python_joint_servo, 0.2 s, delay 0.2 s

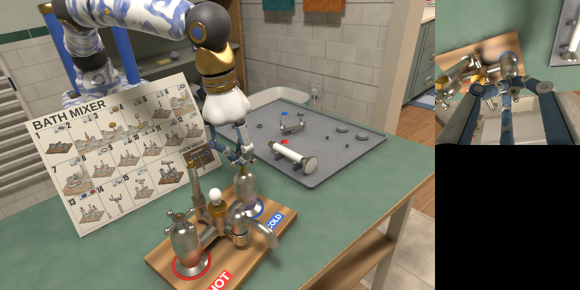R joints 12 61 48 58 -40 72 -29, 673 107 176, 5 6 -100, 55 83 8, 14, tips 0 -6 145, 17 9 146, -19 9 146. Torso joints 594. Base. Camera 1069 -164 498, -74 43 -52, 57 81 -13
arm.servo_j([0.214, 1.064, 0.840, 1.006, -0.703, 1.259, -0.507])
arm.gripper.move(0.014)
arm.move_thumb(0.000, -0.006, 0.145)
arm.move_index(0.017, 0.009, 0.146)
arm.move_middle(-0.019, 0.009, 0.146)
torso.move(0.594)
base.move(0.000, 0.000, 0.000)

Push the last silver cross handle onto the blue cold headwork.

arm.servo_j([0.215, 1.077, 0.830, 1.023, -0.708, 1.230, -0.502])
arm.gripper.move(0.001)
arm.move_thumb(0.000, 0.001, 0.141)
arm.move_index(0.004, 0.003, 0.139)
arm.move_middle(-0.005, 0.003, 0.139)
